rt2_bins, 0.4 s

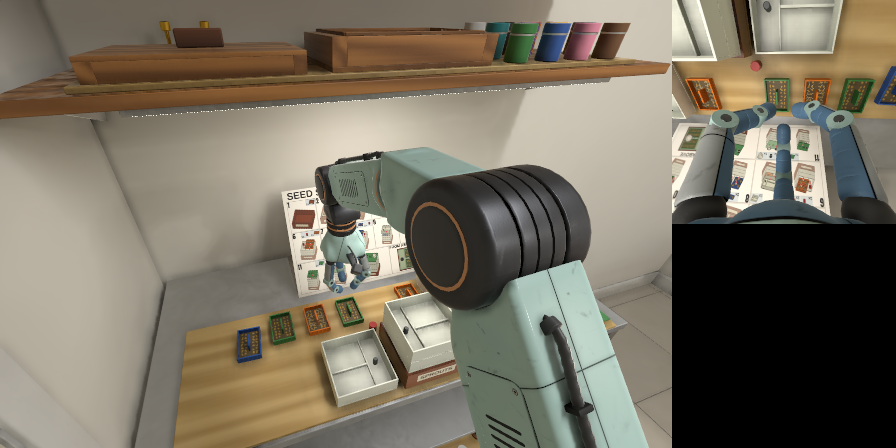R 541 26 158, -3 -5 -100, 49 87 -6, 22, tips 0 -19 146, 16 9 146, -17 9 147. Base. Head -16 34. Camera 59 185 662, 80 -23 -56, -28 -96 0

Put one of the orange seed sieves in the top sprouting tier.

0 146 174 89 126 128 215 216 128 128 128 128 128 128 128 128 128 128 128 128 128 128
